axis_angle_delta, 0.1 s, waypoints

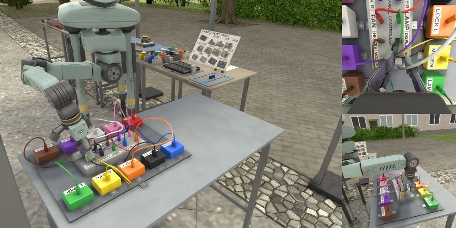R 716 -160 82, -8 23 -97, 94 34 0, 27. Base. Camera 1501 -171 628, -82 34 -46, 37 93 3

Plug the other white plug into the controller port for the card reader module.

position: 0.8 -2.0 4.5; rotation: 0.41 0.11 0.91 0.1; gripper: 2.7
base: 0.0 0.0 0.0
